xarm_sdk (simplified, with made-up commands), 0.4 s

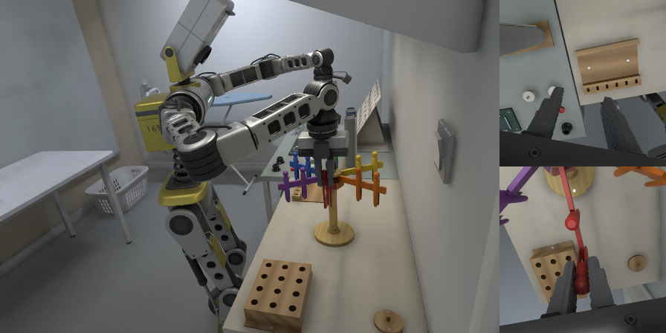R 422 -376 259, 1 -1 -100, 95 -30 1, 14. L 516 98 283, 1 0 -100, -66 -75 0, 45. Base. Camera 301 -1077 628, -7 91 -40, 99 2 -13
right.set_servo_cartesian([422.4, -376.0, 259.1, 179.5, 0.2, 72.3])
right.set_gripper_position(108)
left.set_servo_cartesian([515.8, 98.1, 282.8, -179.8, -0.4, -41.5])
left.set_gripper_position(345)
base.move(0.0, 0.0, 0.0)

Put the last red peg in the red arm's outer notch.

right.set_servo_cartesian([422.8, -376.1, 222.5, 179.8, 0.0, 72.4])
right.set_gripper_position(0)
left.set_servo_cartesian([516.6, 97.8, 282.3, -179.8, -0.3, -41.5])
